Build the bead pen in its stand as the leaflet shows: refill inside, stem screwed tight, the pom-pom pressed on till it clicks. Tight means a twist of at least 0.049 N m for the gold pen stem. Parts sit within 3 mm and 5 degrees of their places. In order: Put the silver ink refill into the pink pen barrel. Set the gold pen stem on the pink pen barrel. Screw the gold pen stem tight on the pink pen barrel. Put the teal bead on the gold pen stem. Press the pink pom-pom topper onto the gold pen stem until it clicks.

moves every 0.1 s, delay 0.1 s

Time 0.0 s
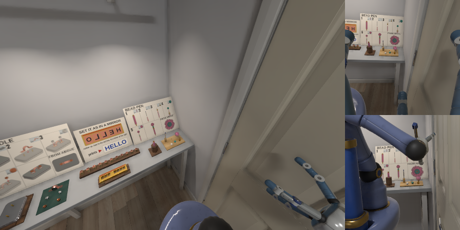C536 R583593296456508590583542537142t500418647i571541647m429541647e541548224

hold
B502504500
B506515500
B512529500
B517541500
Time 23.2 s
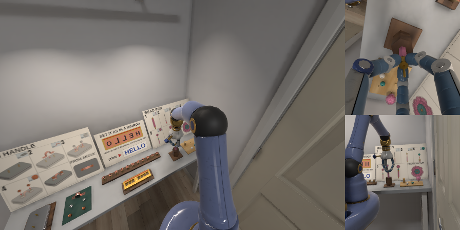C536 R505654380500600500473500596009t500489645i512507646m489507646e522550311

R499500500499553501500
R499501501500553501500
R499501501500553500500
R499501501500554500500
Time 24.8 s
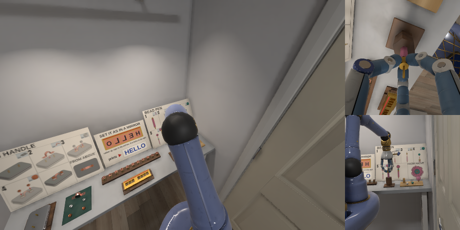C536 R505654381500600500534500406009t500490645i511508645m489508646e503553309

hold
Rt500504498i493497497m507497497
Rt500501500i499500500m501500500
R500500500500498500500t500499500i501500500m499500500
R500500500500494500500t500498500i501501500m499501500
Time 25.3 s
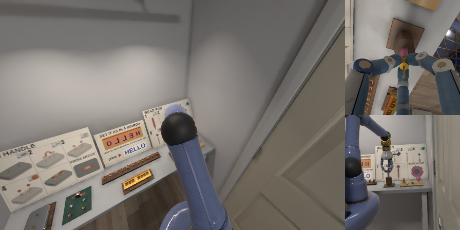C536 R505654381500600500532500405010t500489645i512508646m488508646e503553309

R500501500500475500500t500498500i501501500m498501500
R501501500500456499500t500497500i502501500m498501500
R501500499501447499500i502501500m498501500
R501499499501445500500t500496500
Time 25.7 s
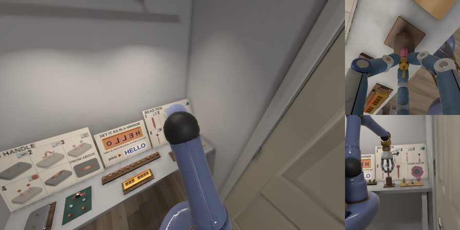C536 R505655381500600499569499428016t500486646i514509646m486509646e507552309

R501499499500445500500t500496500m499500500
R501499500500446499500m499500500
R500499500501445500500t500498501i501500501
R500499500501445500500m499500501
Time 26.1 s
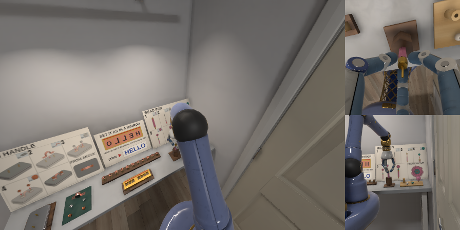C536 R505654381501600500600499502020t500482646i516510646m485510646e512551310

R501499500501446500500t500499501
R500500500500445499500m499500500
R500500500500445499500
R500500500500446500500
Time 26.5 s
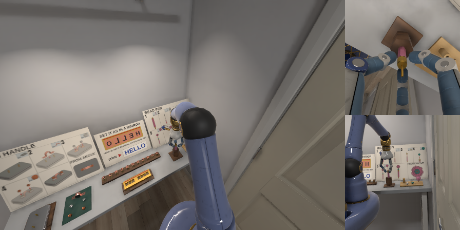C536 R505654381501600500574499567022t500481647i517510647m484510647e516551311

R500500500500445500500
R500500500501446499500
R500499500501445499500
R500499499500445500500
